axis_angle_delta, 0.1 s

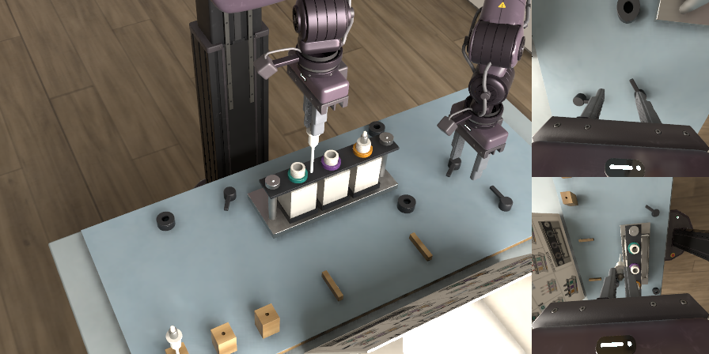R 472 -105 1138, 0 -1 -100, -100 0 0, 12. L 515 223 925, 0 -1 -100, -100 0 0, 52. Base. Camera 1178 -545 1933, -60 30 -74, 45 89 -1

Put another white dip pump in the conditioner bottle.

right position: -2.7 4.2 0.3; rotation: 0.65 0.76 0.00 0.3; gripper: 0.0
left position: 0.0 0.0 0.0; rotation: 0.89 0.45 -0.06 0.1
